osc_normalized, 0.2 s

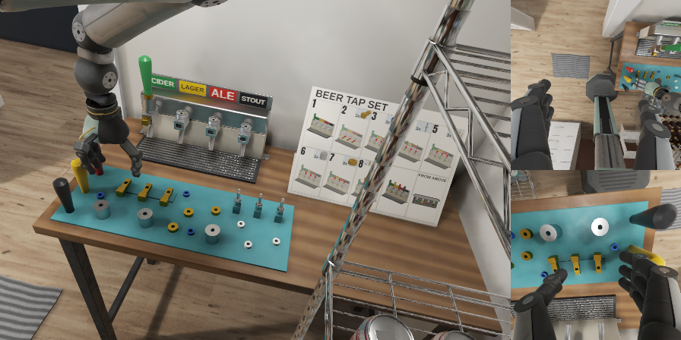R 438 -184 110, -1 0 -100, 0 100 0, 79, tips 0 -53 145, 23 43 146, 0 43 146, -23 43 146. L 537 145 543, 0 0 -100, 0 -100 0, 126, tips 0 76 145, 23 -74 147, 0 -74 147, -23 -74 147. Base. Camera -111 -552 671, 75 5 -66, 17 -98 12

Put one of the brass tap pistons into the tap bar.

[-0.002, -0.002, -0.093, 0.000, 0.000, 0.000, 0.06, 0.000, 0.032, 0.000, 0.000, -0.047, -0.001, 0.000, -0.047, -0.001, 0.000, -0.047, -0.001, 0.000, 0.000, 0.000, 0.000, 0.000, 0.000, -1.00, 0.000, 0.000, 0.000, 0.000, 0.000, 0.000, 0.000, 0.000, 0.000, 0.000, 0.000, 0.000, 0.000, 0.000, 0.000]
